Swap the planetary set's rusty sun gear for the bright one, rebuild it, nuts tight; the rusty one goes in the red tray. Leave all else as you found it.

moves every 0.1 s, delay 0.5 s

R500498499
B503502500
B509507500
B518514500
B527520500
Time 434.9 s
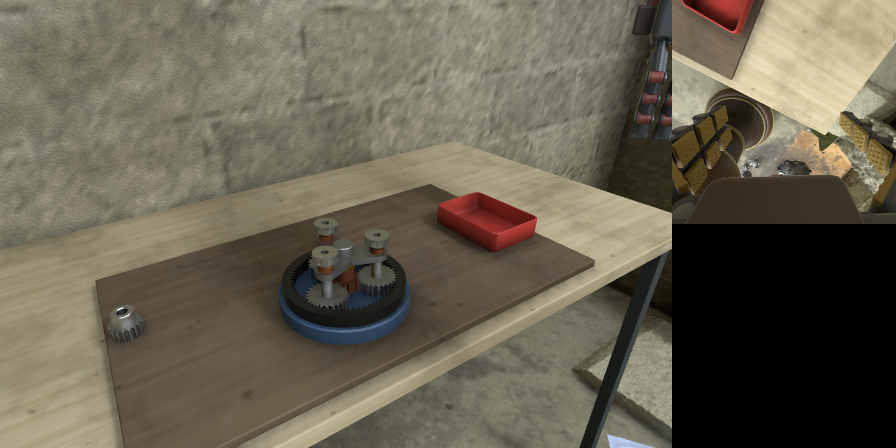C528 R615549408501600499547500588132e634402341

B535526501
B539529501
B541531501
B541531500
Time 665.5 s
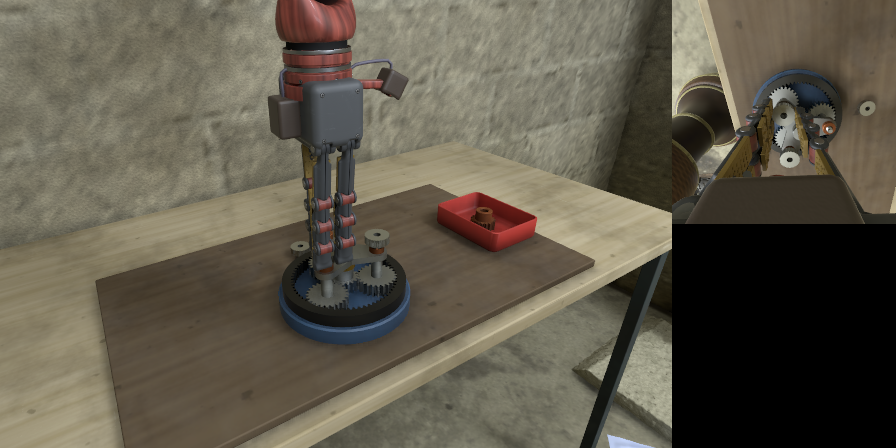C528 R498564356500600501475499597027e553413318

R501499500499560500500
R501499500500560501500
R501499500500560500500
R501499500500560500500
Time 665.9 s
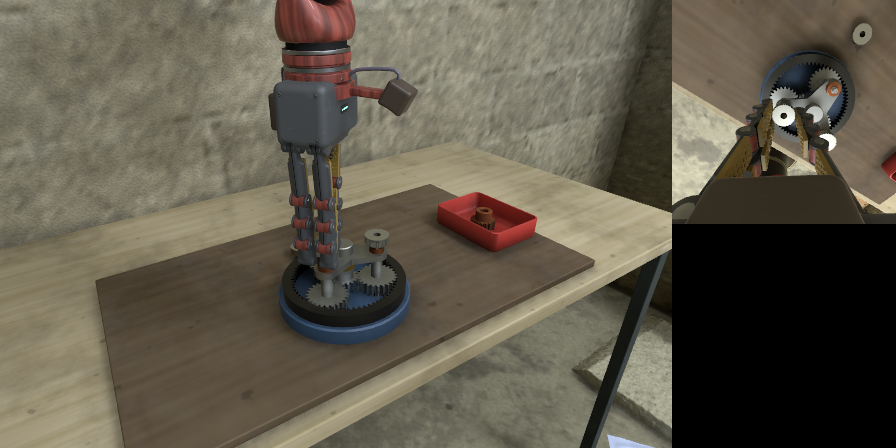C528 R498564356500600500563500578027e553413318

R501499500500560501500
R501499500500560501500
R501498500500560500500
R501498500500560500500
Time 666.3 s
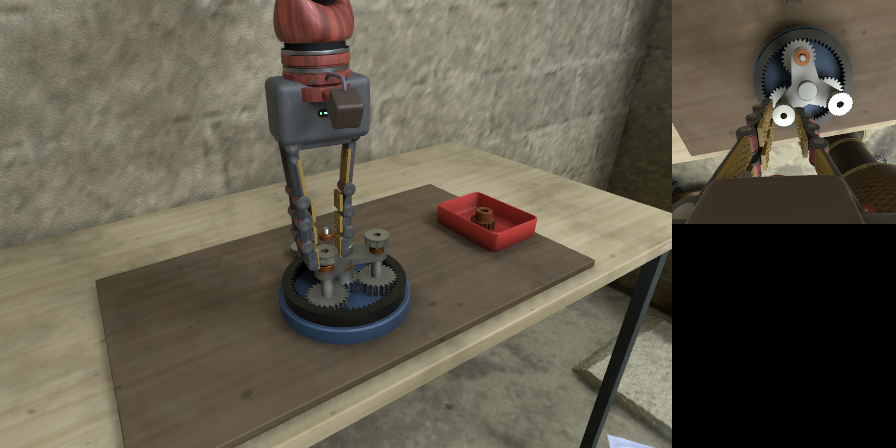C528 R498564356500600500600500506027e553413318

R501498500500560500500
R502499500500560501500
R502499500500560501500
R502499500499556500510
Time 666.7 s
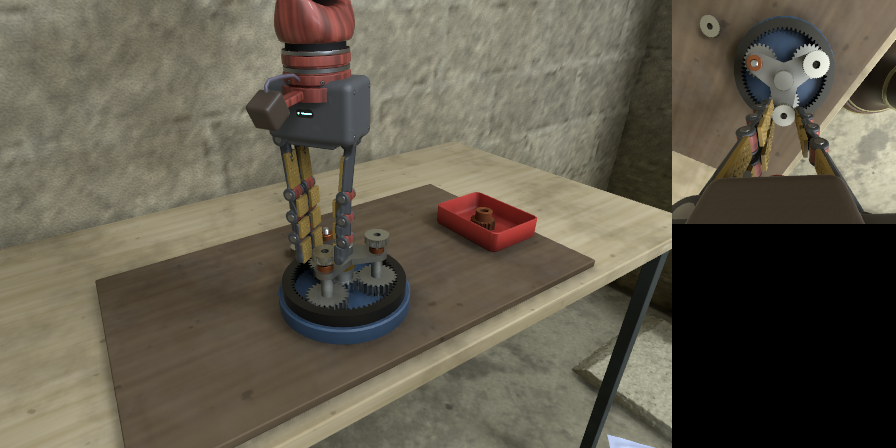C528 R498564356500600500579500438027e553413318

R502498500499536500500
R502498500500510500500
R502498500501478500500
R501498500500455500500
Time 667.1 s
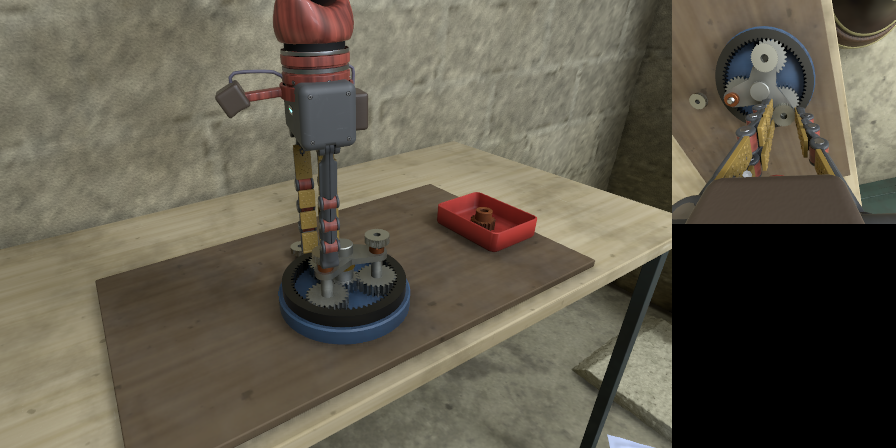C528 R498564356500600500508500400027e553413318

R500499500500443500500
R500499500500441500500
R501499500501440500500
R501498500501440500500
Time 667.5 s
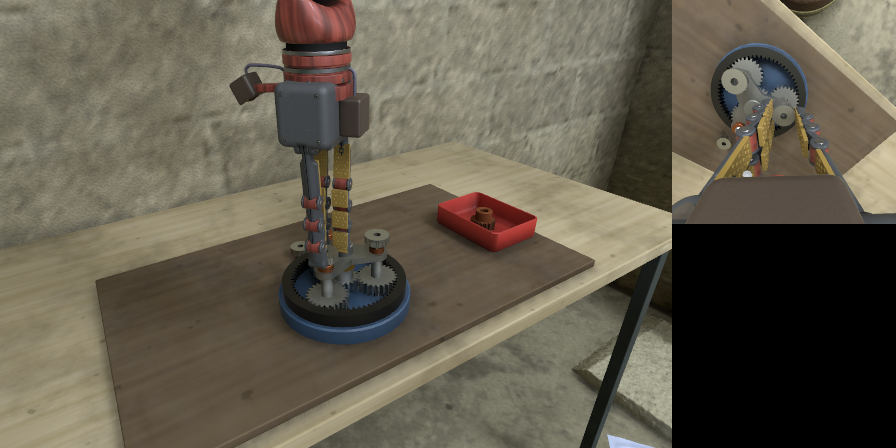C528 R498564356500600500477500403034e553413318

R502498500501441500500
R501498500500441500500
R501499500500441500500
R501499500500440500500
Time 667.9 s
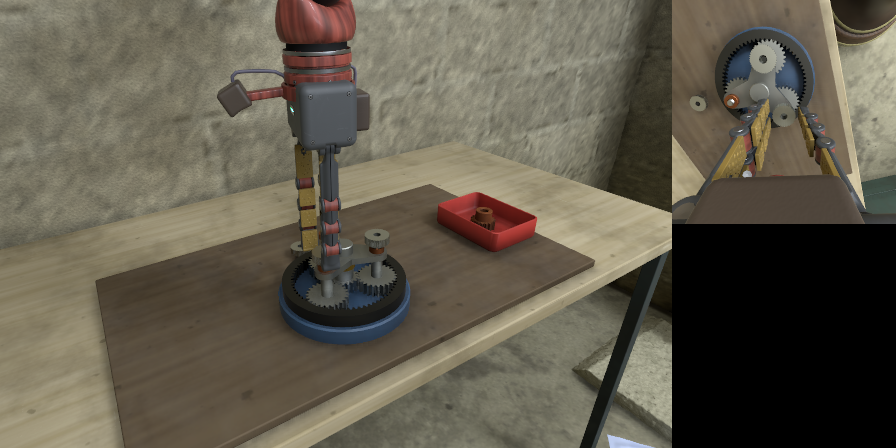C528 R498564356500600500545500411037e553413318

R501499500501440500500
R501498500501441500500
R501498499501441500500
R501498500500441500500
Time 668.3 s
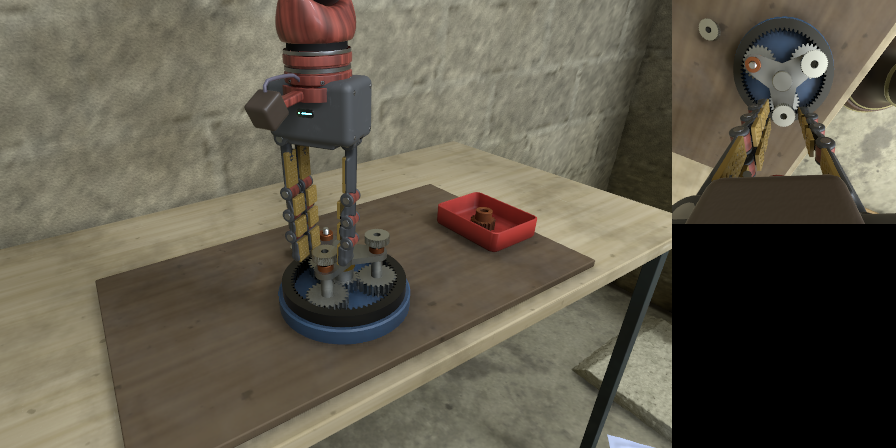C528 R498564356500600500596500472037e553413318

R501498500500440499500
R501499500500440500500
R501499500501441500500
R502499500501441500500
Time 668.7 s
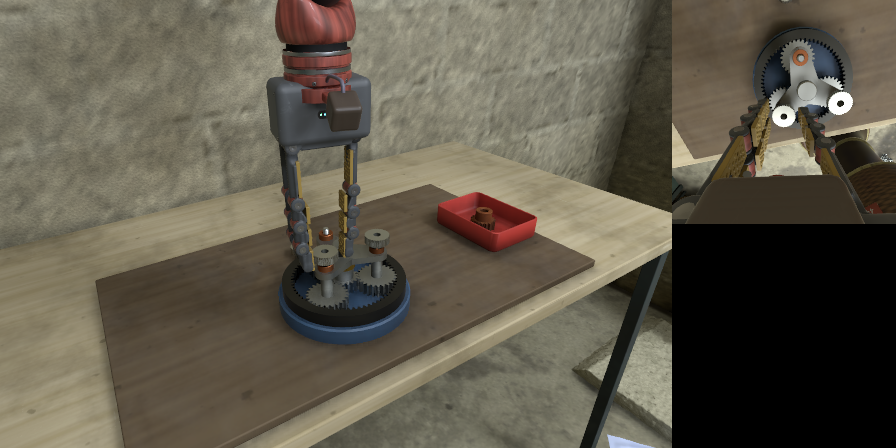C528 R498564356500600500580500560037e553413318

R501498500501441500500
R501498499500441500500
R501498500500441500500
R501498500500440500500
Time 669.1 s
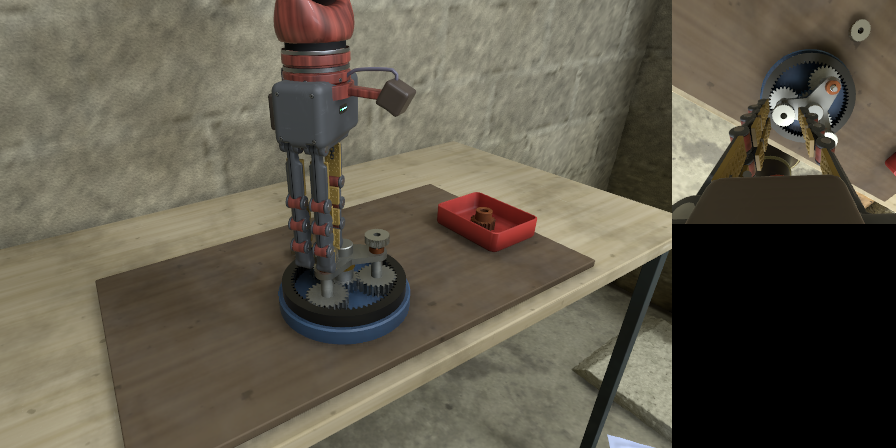C528 R498564356500600500520500598037e553413318

R501499500501440500500
R501499500501440500500
R501499500500441500500
R501498500500445500481
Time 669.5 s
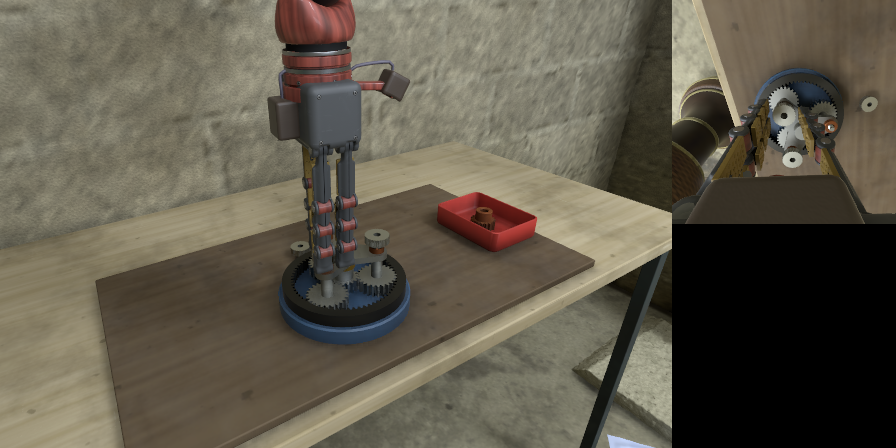C528 R498564356500600500434500575037e553413318

R501498500500462500500
R501498499500482500500
hold
hold
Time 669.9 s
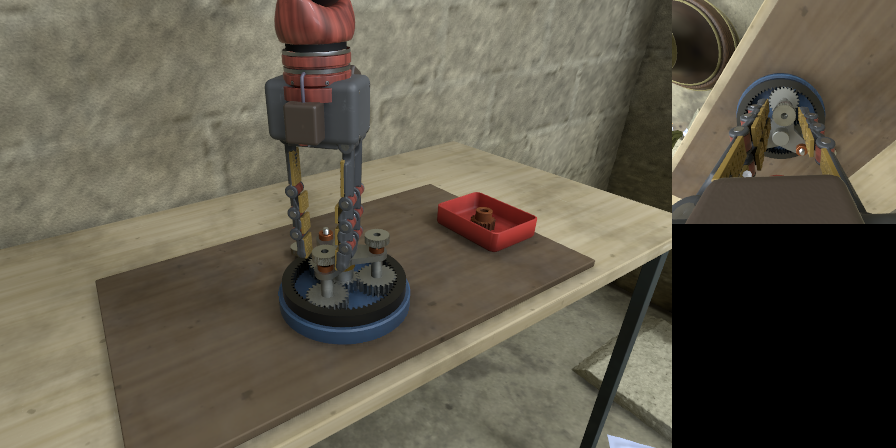C528 R498564356500600500400500503037e553413318

hold
hold
hold
R501499500500522500500
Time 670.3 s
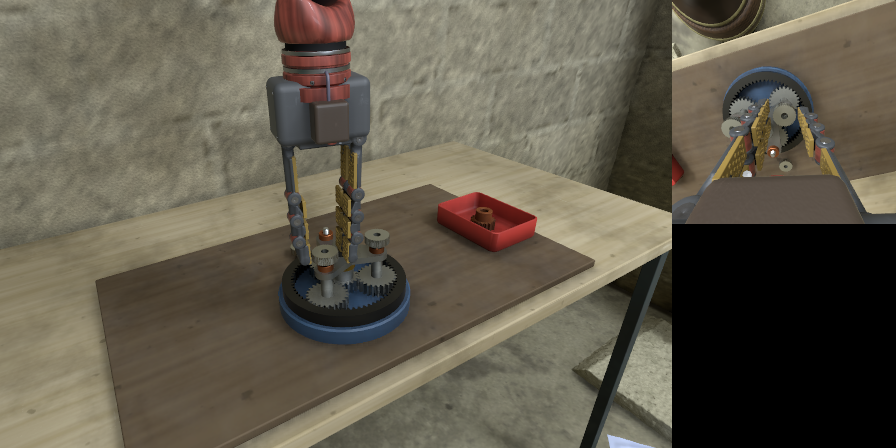C528 R498564356500600500405500468032e553413318

R501499500500543500500
R501499500500555500500
R502499500500556500500
R502499500500557500500
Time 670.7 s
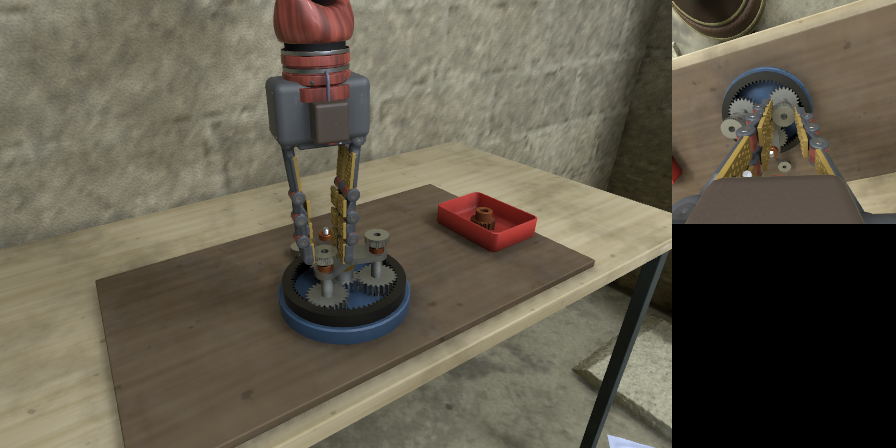C528 R498564356500600500405500469027e553413318

R502499500500557500500
R502499500500556501500
R502499500500556501500
R502499500499556500500
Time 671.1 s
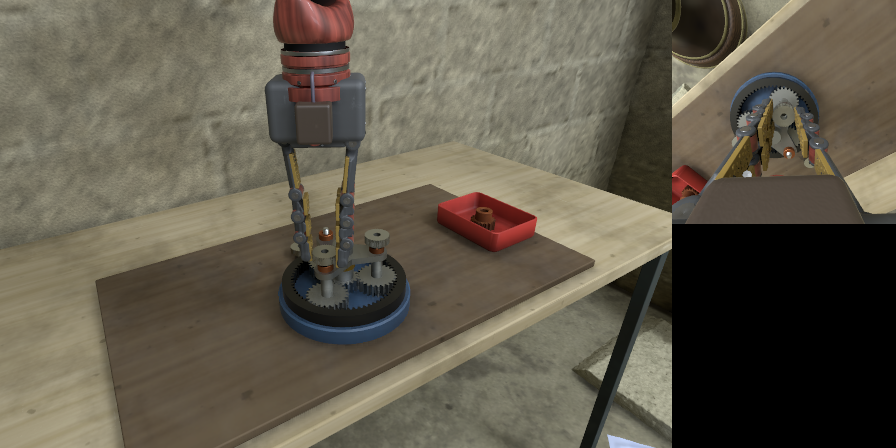C528 R498564356500600500403500524027e553413318

R502499500499557500500
R502499500499557500500
R502499500500556500500
R502499500500556500500
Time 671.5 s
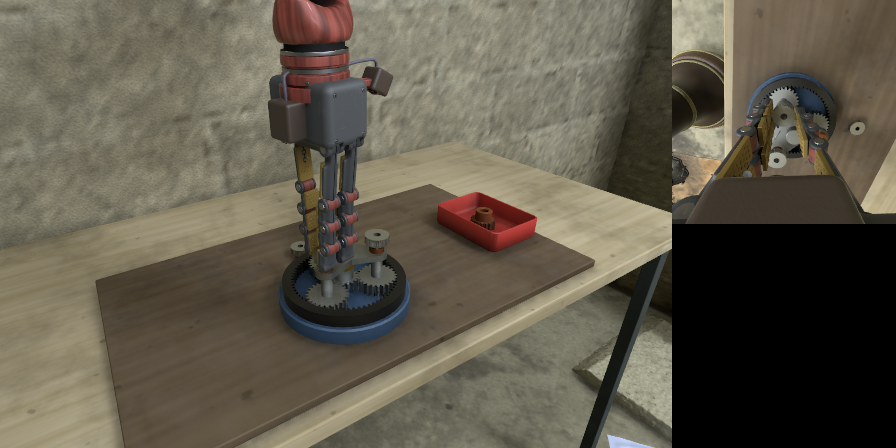C528 R498564356500600500448500586027e553413318

R502499500499556500500
R502499499499557500500
R502499499499557500500
R502499499500557501500
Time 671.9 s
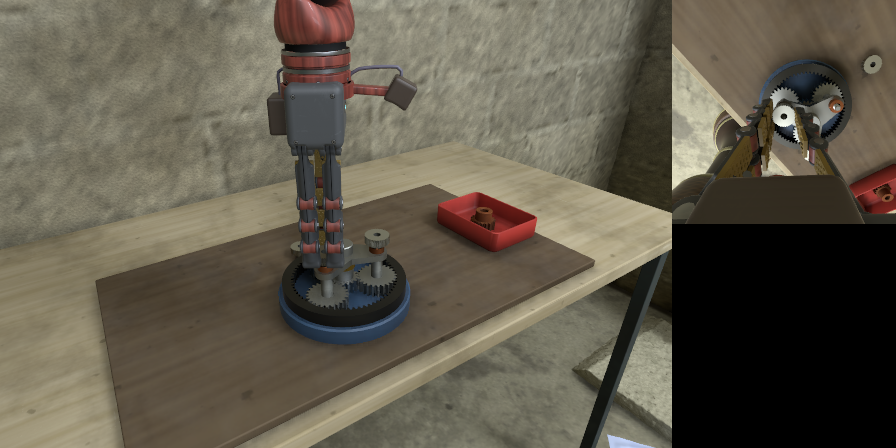C528 R498564356500600500524500597027e553413318

R501499499500556501500
R501499499499556501500
R501499500499556500500
R501499500499557500500
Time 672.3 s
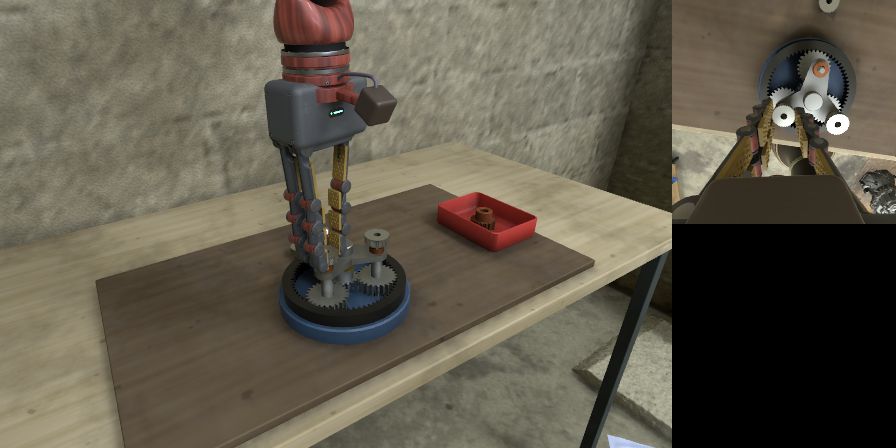C528 R498564356500600500585499552027e553413318

R501499500500554500500
R501499500500539500500
R501499500500523500500
R501498500500514500500
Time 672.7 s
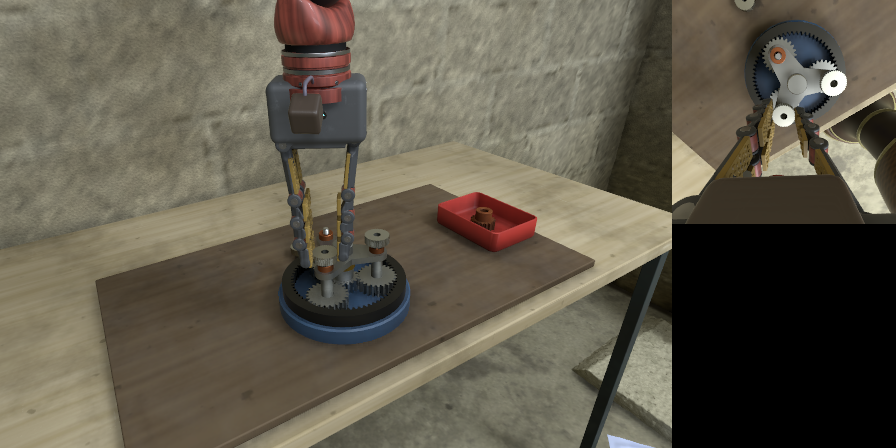C528 R498564356500600500595500468027e553413318

R501498500500512500500
R501498500500512500500
R501498500500512500500
R501498500500513500500
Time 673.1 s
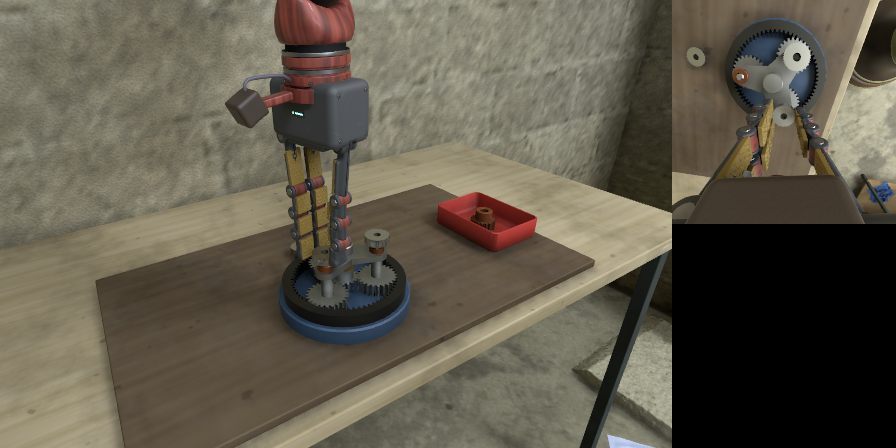C528 R498564356500600500563500422027e553413318

R501498500500512500500
R501498500500509500500
R501498500500506501500
R501498500500505501500
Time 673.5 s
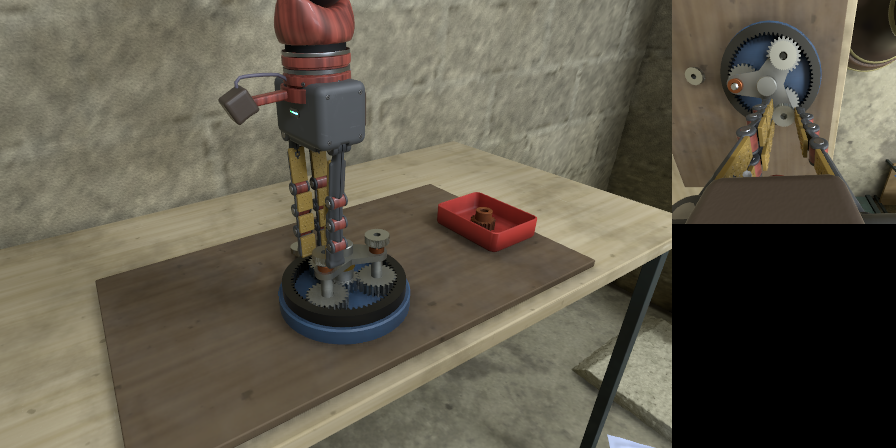C528 R498564356500600500549500413027e553413318

R501498500500505500500
R501498500500505500500
R501498500500505500500
R501498500500505500500
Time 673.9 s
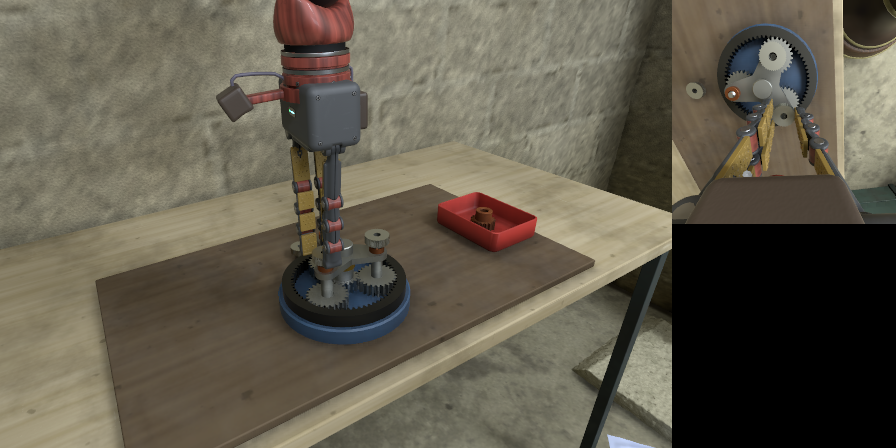C528 R498564356500600500538500408027e553413318

R501498500500500500500
hold
hold
hold
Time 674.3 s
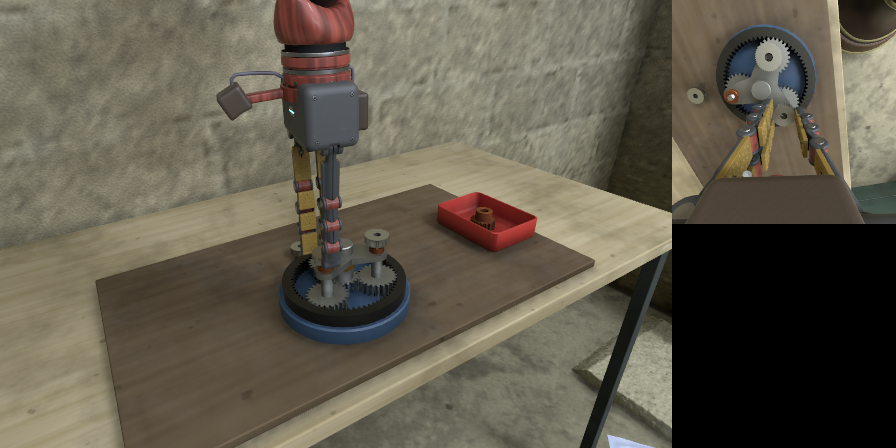C528 R498564356500600500533500406027e553413318

hold
R501498500500499501515
hold
hold
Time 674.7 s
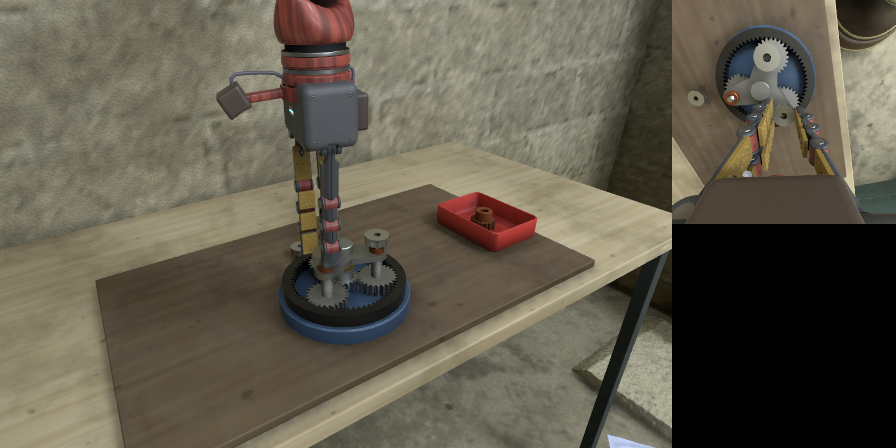C528 R498564356500600500532500405027e553413318

hold
hold
hold
hold
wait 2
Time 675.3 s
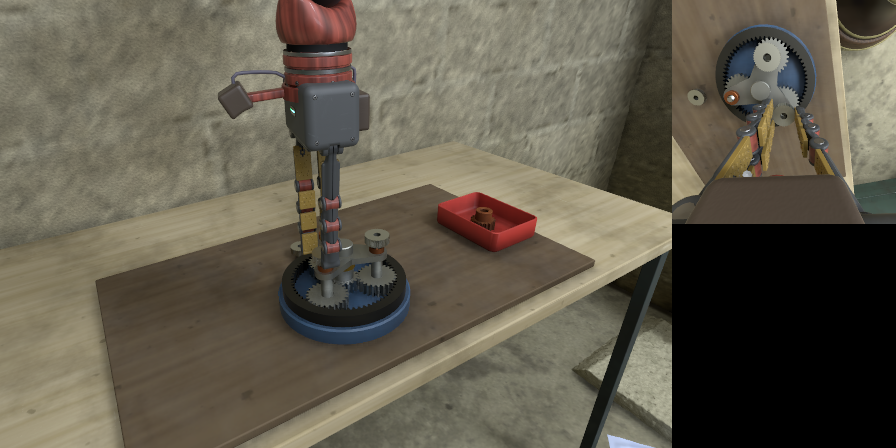C528 R498564356500600500532500405030e553413318

R501491500
R501484502500497500500
R498479510501481500500
R496482521501463500500
R491489536500453500500
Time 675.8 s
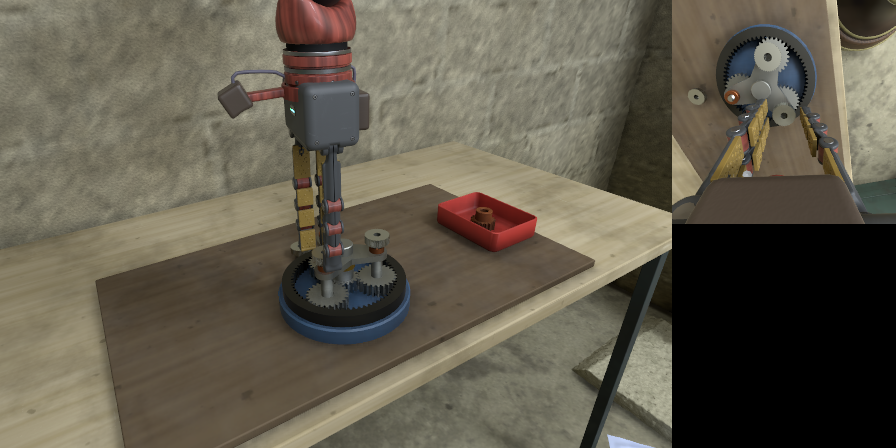C528 R498564356500600500533500406042e553413318

R488498546500451499500
R486506552501450500500
R486513552501450500500
R488521548501451500500
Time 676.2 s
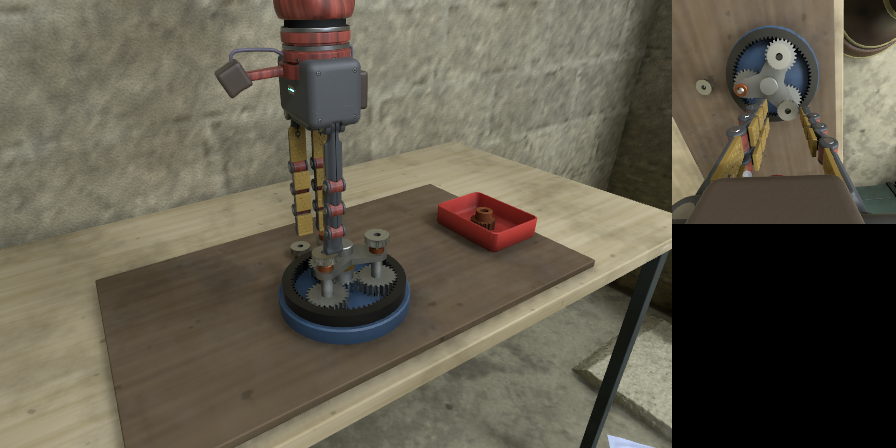C528 R497557361499600501562501421042e555411318

R490528543501451500500
R492535532501450501500
R494536522502450501500
R498532510502450501500
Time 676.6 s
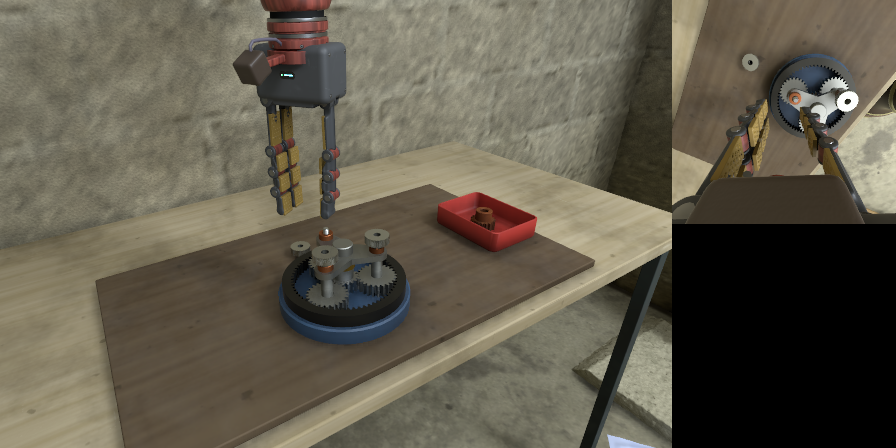C528 R491560379500600500595500470042e551419329

R499522504502454501500
R501511500501470501500
R500502499501487500500
hold
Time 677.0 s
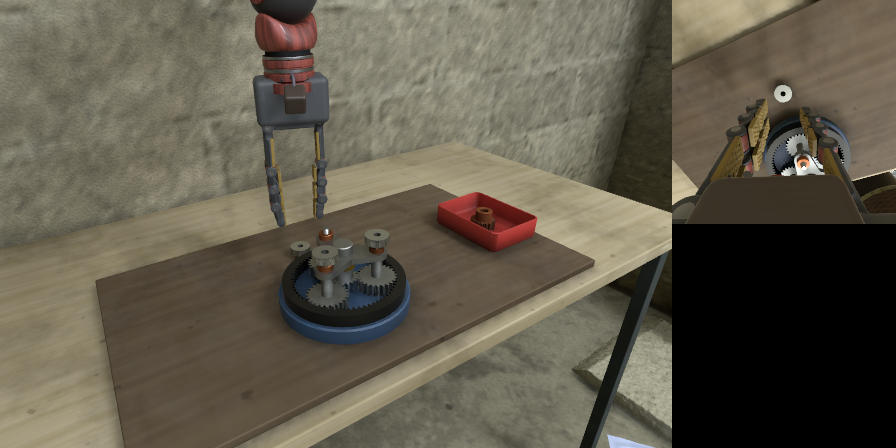C528 R487575394500600499589500545042e544433340

hold
hold
hold
hold
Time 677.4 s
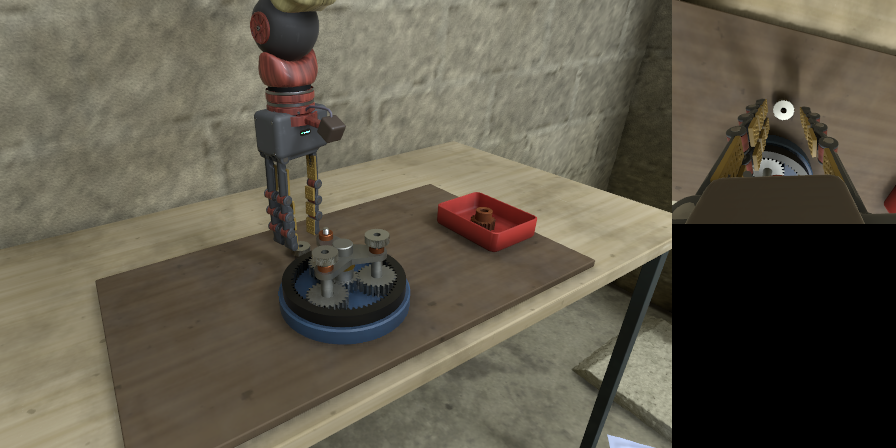C528 R487580395500600500568500574042e543437342

R500498498
hold
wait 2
R502503499
R502508499
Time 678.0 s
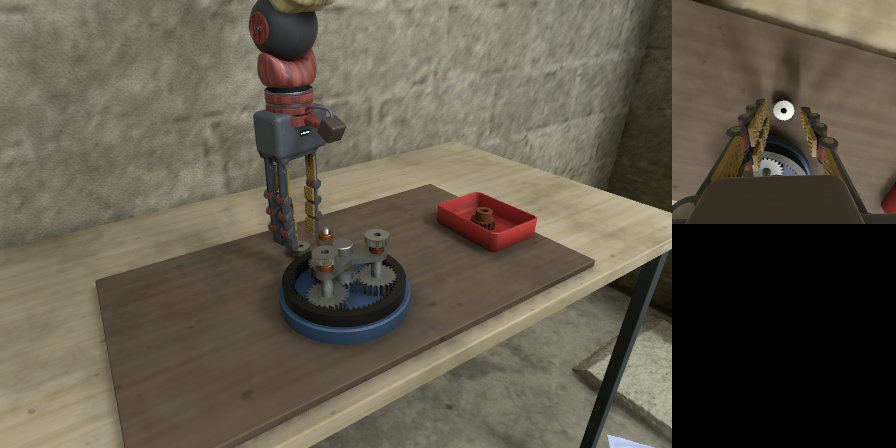C528 R487580395500600500568500573042e543438342

R502511499
R500510499500500501481
R501505499
R501501499
hold
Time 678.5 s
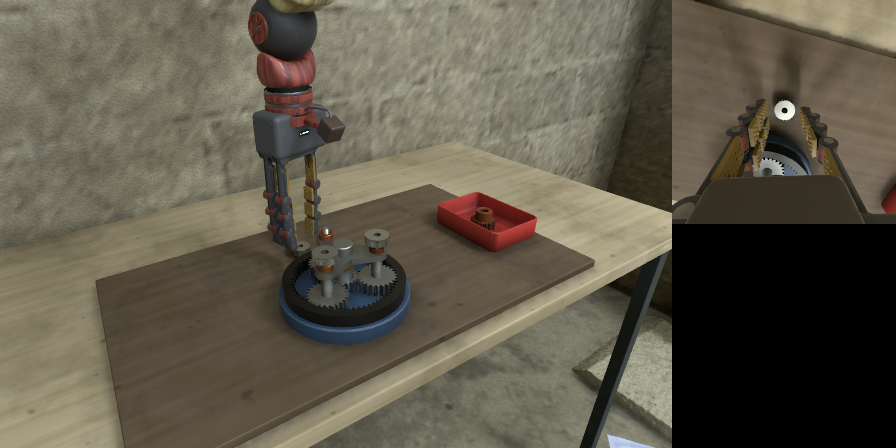C528 R487581395500600500568500573042e542439343

hold
hold
hold
R501499499
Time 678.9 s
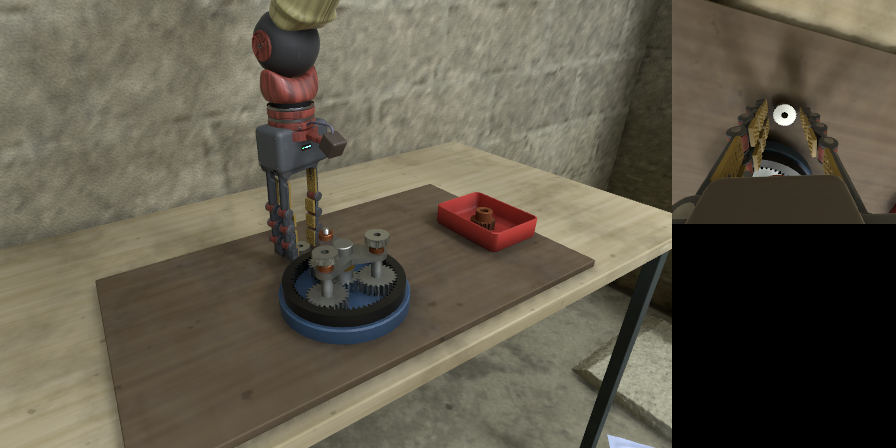C528 R487585394499600500568501573042e542440343

hold
hold
R501491499500491500500
R501483499500479500500
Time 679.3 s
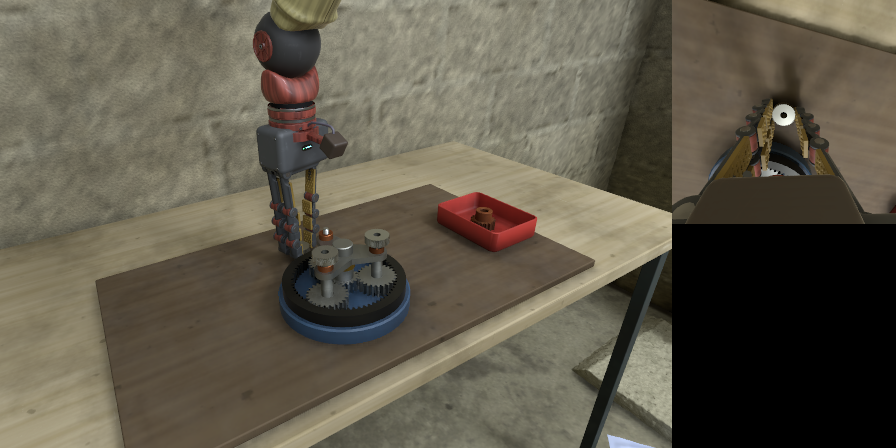C528 R487585395499600500568501573027e542440343

R501474498501463500500
R502472496501450499500
R503472493501443499500
R504473491501441500500
R506474489500441500500
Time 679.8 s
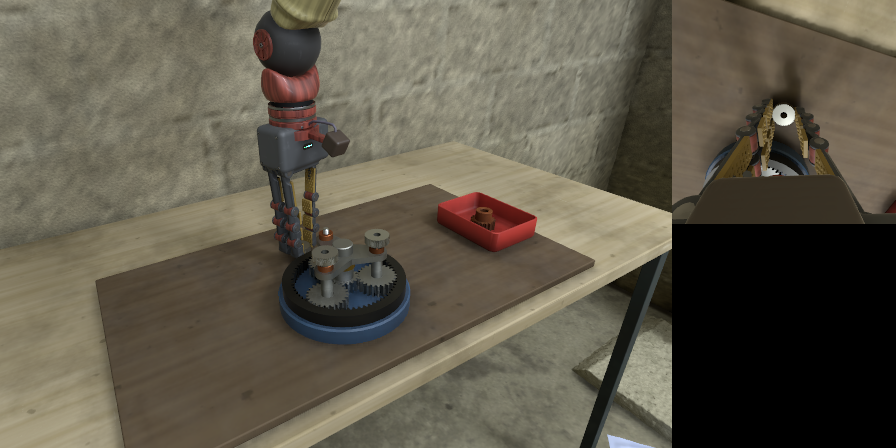C528 R487581395499600500553501585027e542439343

R507475487500440500500
R508478484501440499500
R509481482501441500500
R510483480501441500500
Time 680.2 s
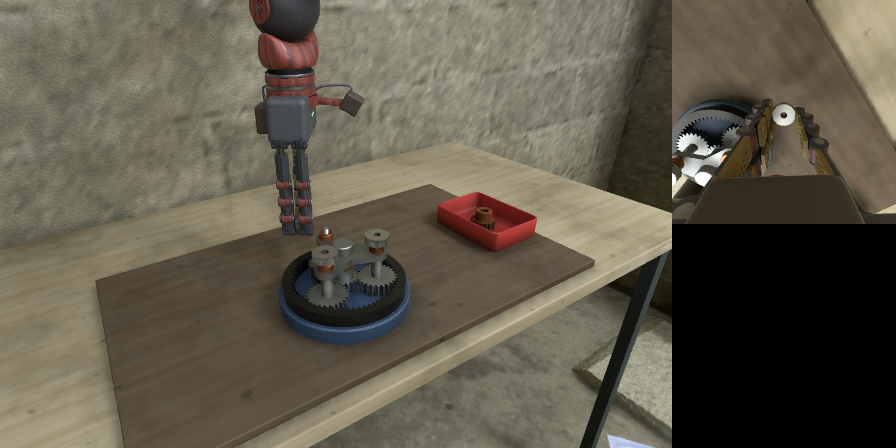C528 R488571392499600501478499598027e545431339

R511485478500441500500
R512490476500440499500
R512494477501441499500
R511500480501446499500
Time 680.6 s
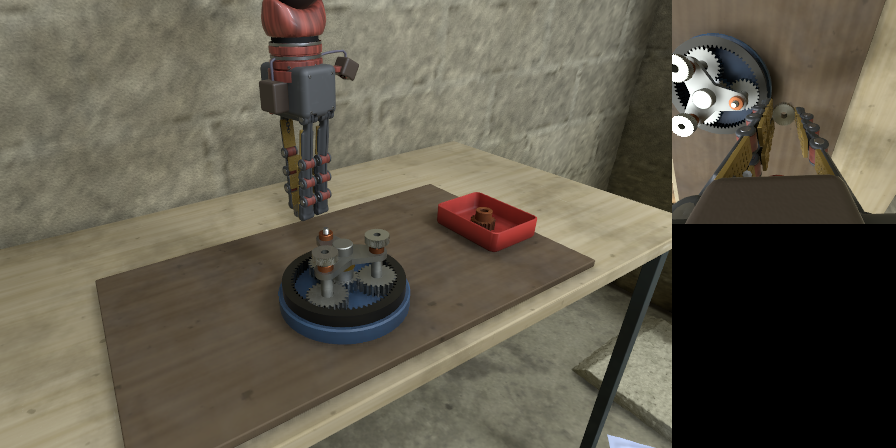C528 R491563386499600501414499550027e549423334

R509503484500454500500
R506504490499472500500
hold
R501498499
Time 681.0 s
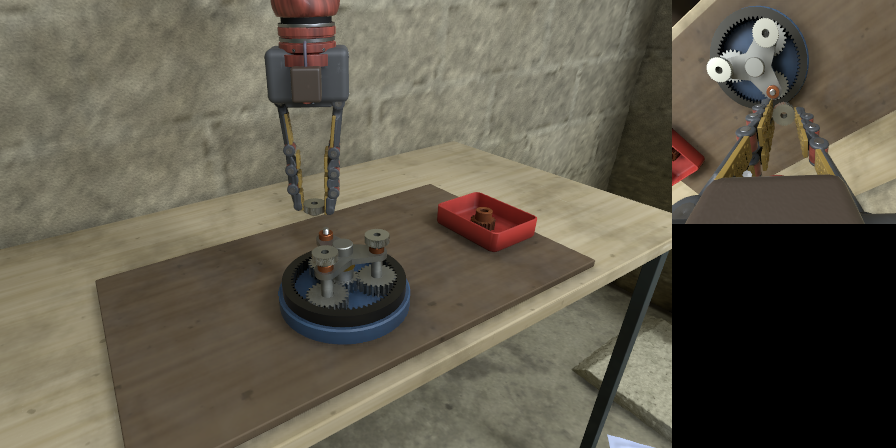C528 R495560378500600500402500481027e553417328

R501498500500500500500
R501498499
R501499499
R500500500
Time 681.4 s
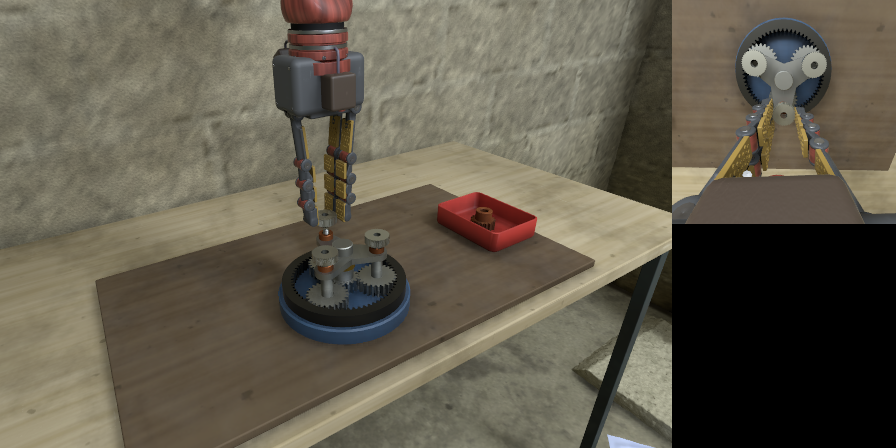C528 R498561374500600500419500442027e554416327

R500502500
R501503500
R501503499501500500500
R501502499
R501498499500500500500
